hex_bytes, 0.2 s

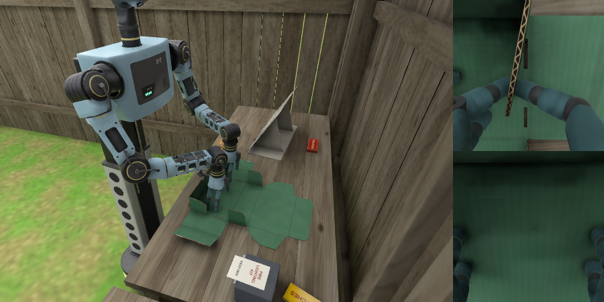R -41 794 817, 0 100 0, 36 0 93, 112, tips 19 -66 131, 19 67 130, -19 67 131, -19 -67 131. L 12 766 961, -1 100 1, 36 0 93, 0, tips 19 -7 125, 19 -20 130, -19 -46 131, -19 46 131. Base. Camera 808, 0 56 83, 100 1 0

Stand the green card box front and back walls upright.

800800800800800800156800800800800800800800800800800800800800800800800800800FFF800800800800800800800800800800800800800800800
